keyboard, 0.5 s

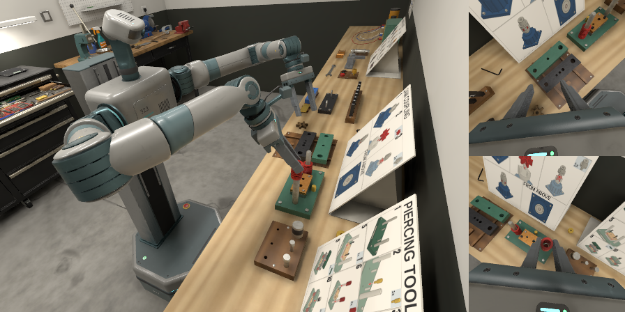R 131 455 557, 53 85 -2, -3 0 -100, 31. L 249 501 952, 22 89 -40, -87 -1 -48, 71. Base. Camera 629, -6 59 80, 100 10 0

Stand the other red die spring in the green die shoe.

R> f26 s1 q1 x10
